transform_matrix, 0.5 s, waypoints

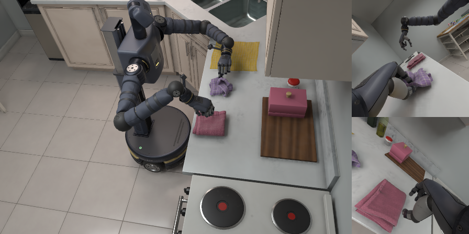R 495 -427 1051, 8 2 -100, 99 12 8, 26, tips 15 18 124, 15 75 125, 6 44 75, -10 40 66, -22 39 60. L 512 -63 943, 1 -58 -81, 0 81 -58, 0, tips 15 -36 124, 17 -50 125, 6 -45 63, -10 -43 56, -22 -42 51. Base. Camera 715 -1357 2196, -24 60 -77, 96 24 -11
right matrix: -0.121 0.990 0.078 0.495 0.993 0.120 0.023 -0.427 0.014 0.080 -0.997 1.051; gripper: 0.026; thumb: 0.015 0.018 0.124; index: 0.015 0.075 0.125; middle: 0.006 0.044 0.075; ring: -0.010 0.040 0.066; little: -0.022 0.039 0.060
left matrix: -1.000 0.001 0.013 0.512 -0.007 0.813 -0.583 -0.063 -0.011 -0.583 -0.813 0.943; gripper: 0.000; thumb: 0.015 -0.036 0.124; index: 0.017 -0.050 0.125; middle: 0.006 -0.045 0.063; ring: -0.010 -0.043 0.056; little: -0.022 -0.042 0.051
base: 0.000 0.000 0.000

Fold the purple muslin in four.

right matrix: -0.121 0.989 0.080 0.494 0.993 0.120 0.014 -0.418 0.004 0.081 -0.997 1.056; middle: 0.005 0.044 0.074
left matrix: -1.000 0.002 0.014 0.510 -0.007 0.807 -0.590 -0.057 -0.013 -0.590 -0.807 0.945; thumb: 0.017 -0.059 0.115; index: 0.021 -0.027 0.114; ring: -0.011 -0.043 0.055; little: -0.021 -0.042 0.051
base: 0.000 0.000 0.001
